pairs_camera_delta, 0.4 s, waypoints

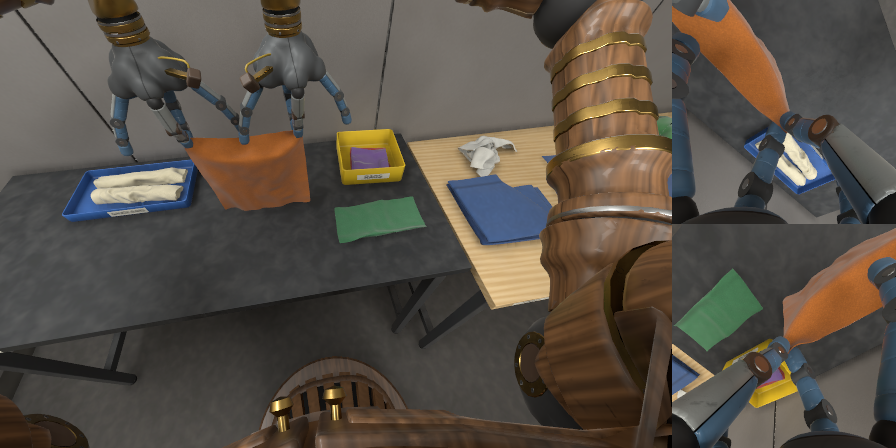R -85 -212 572, 0 58 82, -32 -77 55, 0, tips 0 -5 181, 115 0 177, 0 13 183, -115 0 177. L -319 -184 551, 0 58 81, 32 77 -55, 0, tips 0 7 180, 116 0 177, 1 -7 183, -115 0 177. Base. Head -10 54. Camera 651, 0 -58 -81

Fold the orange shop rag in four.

R: position x=+0 y=+0 z=+0 thumb thumb_x=+0 thumb_y=+15 thumb_z=-8 index index_x=+0 index_y=+0 index_z=+0 middle middle_x=+0 middle_y=-24 middle_z=-14 ring ring_x=+0 ring_y=+0 ring_z=+0 | L: position x=+0 y=+0 z=+0 thumb thumb_x=+0 thumb_y=-14 thumb_z=-8 index index_x=+1 index_y=+0 index_z=-1 middle middle_x=-1 middle_y=+22 middle_z=-13 ring ring_x=+0 ring_y=+0 ring_z=+0 | base forward=+0 left=+0 turn_left=+0.0
